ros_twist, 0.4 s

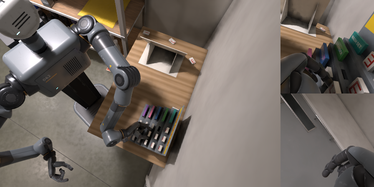R 421 -368 116, 87 44 -21, 47 -87 14, 23, tips 16 19 123, 26 74 125, 6 44 75, -13 40 67. L 584 92 136, 80 32 -50, 45 -88 16, 14, tips 16 -26 123, 25 -67 124, 6 -45 63, -14 -43 57. Base. Camera 614 0 1145, -21 22 -95, 72 69 0

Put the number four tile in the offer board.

right_twist: {linear: {x: 0.000, y: 0.000, z: 0.000}, angular: {x: 0.00, y: 0.00, z: 0.00}}
right_gripper: {position: 0.024}
right_thumb: {thumb_x: 0.000, thumb_y: 0.000, thumb_z: 0.000}
right_index: {index_x: 0.000, index_y: 0.000, index_z: 0.000}
right_middle: {middle_x: 0.000, middle_y: 0.000, middle_z: 0.000}
right_ring: {ring_x: 0.000, ring_y: 0.000, ring_z: 0.000}
left_twist: {linear: {x: 0.000, y: 0.000, z: -0.019}, angular: {x: 0.00, y: 0.00, z: 0.00}}
left_gripper: {position: 0.000}
left_thumb: {thumb_x: -0.004, thumb_y: 0.000, thumb_z: 0.001}
left_index: {index_x: 0.000, index_y: 0.000, index_z: 0.000}
left_middle: {middle_x: 0.000, middle_y: 0.000, middle_z: 0.000}
left_ring: {ring_x: 0.000, ring_y: 0.000, ring_z: 0.000}
cmd_vel: {linear: {x: 0.000, y: 0.000}, angular: {z: 0.000}}
